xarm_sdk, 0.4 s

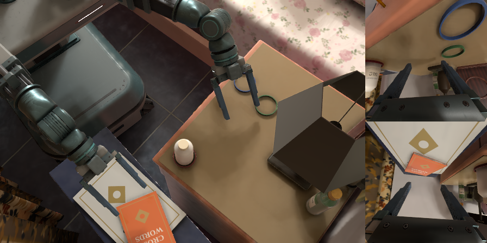R 678 -88 81, 84 11 -53, -13 99 0, 80. L 671 291 43, 70 -18 -69, 25 97 0, 80. Camera 917 -79 1019, -30 21 -93, 64 77 -3
right.set_servo_cartesian([678.2, -88.3, 81.3, 179.8, 57.9, -173.0])
right.set_gripper_position(850)
left.set_servo_cartesian([671.0, 291.3, 42.6, -179.8, 46.1, 165.7])
left.set_gripper_position(850)

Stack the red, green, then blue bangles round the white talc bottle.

right.set_servo_cartesian([678.2, -88.6, 81.2, 179.8, 57.9, -173.0])
left.set_servo_cartesian([682.3, 360.5, 41.9, -180.2, 46.1, 171.5])
